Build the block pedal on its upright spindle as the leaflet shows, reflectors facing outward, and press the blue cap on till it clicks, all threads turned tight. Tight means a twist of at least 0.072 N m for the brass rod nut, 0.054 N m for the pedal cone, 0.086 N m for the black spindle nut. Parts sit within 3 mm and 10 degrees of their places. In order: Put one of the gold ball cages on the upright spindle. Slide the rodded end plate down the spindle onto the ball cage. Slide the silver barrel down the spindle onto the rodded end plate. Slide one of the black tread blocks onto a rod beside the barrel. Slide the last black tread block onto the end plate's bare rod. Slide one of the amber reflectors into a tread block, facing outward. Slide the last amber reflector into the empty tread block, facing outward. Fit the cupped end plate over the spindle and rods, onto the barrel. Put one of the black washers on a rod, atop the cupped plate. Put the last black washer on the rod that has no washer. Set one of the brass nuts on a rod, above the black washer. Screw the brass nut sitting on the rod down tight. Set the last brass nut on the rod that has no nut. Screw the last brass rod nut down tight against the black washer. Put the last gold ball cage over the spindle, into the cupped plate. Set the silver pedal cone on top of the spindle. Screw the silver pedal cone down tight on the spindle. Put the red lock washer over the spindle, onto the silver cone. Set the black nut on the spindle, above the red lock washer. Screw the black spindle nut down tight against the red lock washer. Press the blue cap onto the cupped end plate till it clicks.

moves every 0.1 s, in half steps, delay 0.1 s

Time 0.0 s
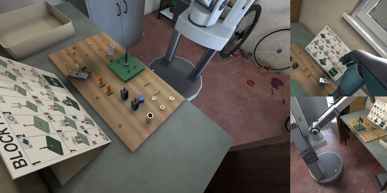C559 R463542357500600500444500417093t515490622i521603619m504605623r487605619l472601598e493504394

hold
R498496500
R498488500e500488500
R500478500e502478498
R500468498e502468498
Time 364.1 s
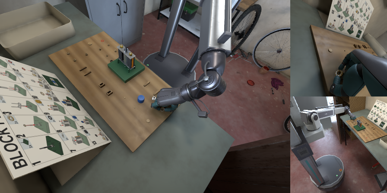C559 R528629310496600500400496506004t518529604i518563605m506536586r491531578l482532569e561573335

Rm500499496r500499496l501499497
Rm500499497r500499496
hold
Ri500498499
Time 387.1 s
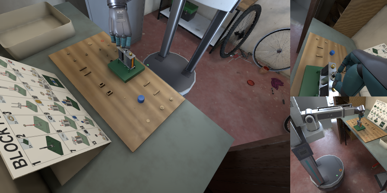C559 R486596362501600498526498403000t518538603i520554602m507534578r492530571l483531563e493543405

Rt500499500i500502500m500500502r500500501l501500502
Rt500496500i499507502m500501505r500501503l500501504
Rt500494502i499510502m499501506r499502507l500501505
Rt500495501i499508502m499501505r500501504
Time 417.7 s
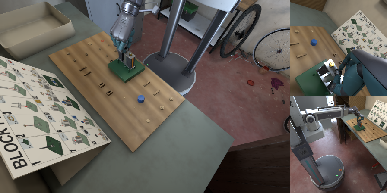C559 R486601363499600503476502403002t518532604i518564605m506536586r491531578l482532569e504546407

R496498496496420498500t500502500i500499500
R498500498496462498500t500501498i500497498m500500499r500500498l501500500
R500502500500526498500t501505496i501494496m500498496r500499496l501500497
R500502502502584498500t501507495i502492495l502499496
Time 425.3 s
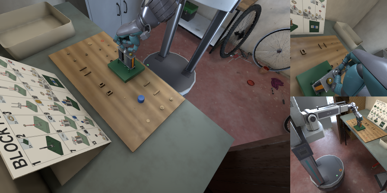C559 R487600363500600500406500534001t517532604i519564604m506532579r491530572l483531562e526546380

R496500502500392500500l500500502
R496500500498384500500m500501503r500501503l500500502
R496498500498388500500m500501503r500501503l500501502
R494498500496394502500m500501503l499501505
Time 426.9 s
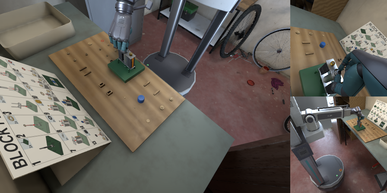C559 R486601363502600501464501407000t517534603i519561604m507534583r492531575l483531566e511546407

R504498500500600502500m500499496r500499496l501500496
R504500498500604502500m500499496r500499496l501499496
R502500498502612502500m500499496r500499496l500499496
R502500498502618502500t502505498i501495498m500499498r500500498l500500499
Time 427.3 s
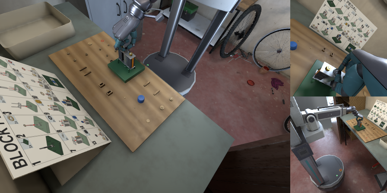C559 R486600364502600500410502457000t516535604i519561604m507532578r492529570l484530561e524546397

R502500498502622502500t500501500i500499500m500500502r500500501l500501502
R502498498502602502500t500499500i500501500r500501503l500501502
R500498498504558502500l500500502
R500500498504520502500t500498500i500501500l500500501
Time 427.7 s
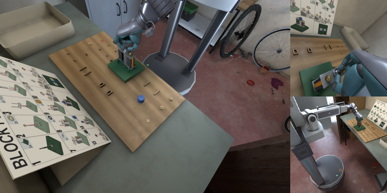C559 R487600364501600499405501532000t516534605i518562605m507532578r492530571l483531561e526546379

R498500500502504500500i500501500
Rt500497500i499502500
hold
R498502500500484500500t500499500i500500499
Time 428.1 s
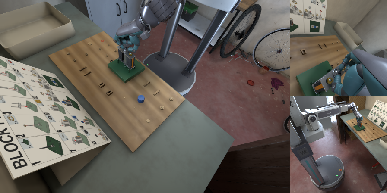C559 R487600364500600500407500536001t516532604i518564605m507532579r492530572l483531562e526546378

R496502500500448500500i500499500m500501503r500500502l500500503
R496500502500416500500t501501500r499501503l499501505
R496500502498404500500m500501503l499501505
R496500500498402500500t501503500i500498500m499504506r499501504l499502507
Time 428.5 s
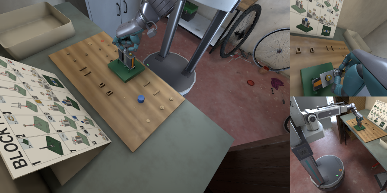C559 R486600364501600501400501493002t517531604i518563605m507533581r492531574l483531565e526546392

R496498500498402500500t501505499i501495499
R496498500498414502500i500499500r500500502
R494498500496442502500t500500499i500499499
R496498500496488500500t500502498i501496498m500499499r500499498l501500499
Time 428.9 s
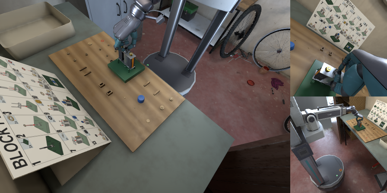C559 R486600363500600501424501435001t518534604i518563605m506536586r491531579l482532570e519546404

R500500500498544498500t500505497i501493496m500498496r500499496l501499496
R504502498500586498500t500507497i501492496l502499496
R502500498500604500500t501506497m501498496r501499496l502499496
R502500498500606502500t501504498i501495498m500499499r500499498l501500499
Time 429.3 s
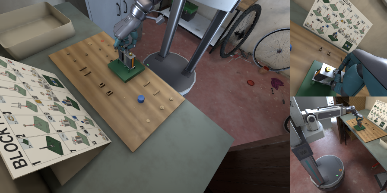C559 R486600364501600500406501466000t517535603i519561604m506535583r491531576l483531566e525546395

R502500498502604502500t500501500i500499500m500501502r500500501l499501502
R502500498502592500500t500499500i500502501r499501502l499500502
R500500498502552500500l499500502
Rt500498500i500502500l500500501
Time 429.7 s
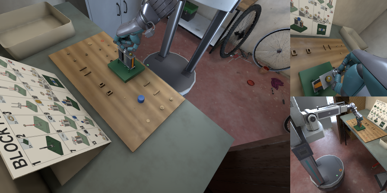C559 R487600363500600499406500533000t518535604i519562604m506535584r491531576l482531567e526546379

Rt500498500
Rt500498500i500502500
R498502500502484500500t500500499i499500500
R496502500502448500500t500501500
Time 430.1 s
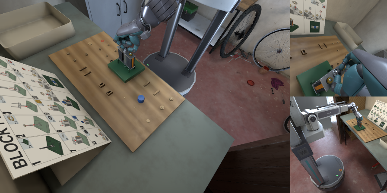C559 R487600363500600500406500534002t518532603i519564604m506535585r491531577l482531567e526547380

R494502502500416498500t500501500m500500501l500501502
R496500502500404498500t500500501r500500501
R496498500498402500500t500502501i500498500m500501502l500501503
R496498500498402500500t500504501i501496500
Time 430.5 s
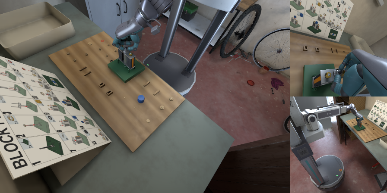C559 R487601364501600502403501476001t518533604i518564604m506535585r491531578l482532569e524546395

R494498500496414502500i500500501
R494498500496442502500t500502499i501497499r501500499
R496500500498486500500t500505497i501495497m500499496r501499496l501499497
R500502500500544498500t500507495i501492495m500498496
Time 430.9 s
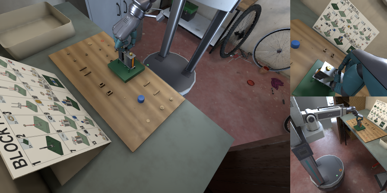C559 R486600364500600501427501432000t518534605i519563605m506536586r491531578l482532570e519546403

R502500498500586498500m500498496r500499496l502499496
R502500498500602500500t501508496i501492496m500498496r500499496l502500496
R500498500500608502500t501505498i501495498m500500498r500499498l501500498
R500498500500606502500t500501500i500499500m500501501r500500501l499500502
